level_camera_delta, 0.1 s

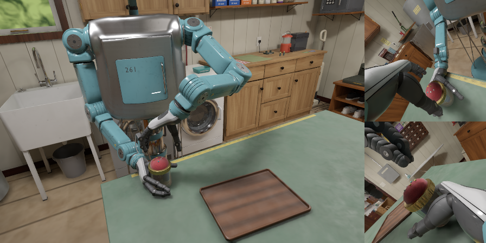R -70 481 549, 98 12 -18, -19 12 -97, 96, tips 15 -8 124, 21 103 125, 4 102 125. L -88 372 568, -4 100 -5, 100 4 -8, 93, tips 15 7 124, 24 -101 125, 7 -100 125. Camera 511, -3 44 90, 100 6 0

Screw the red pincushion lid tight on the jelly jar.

R501500500500500500499i501498501m500500500 L518482529487500509500t500500500i501500500m500500500
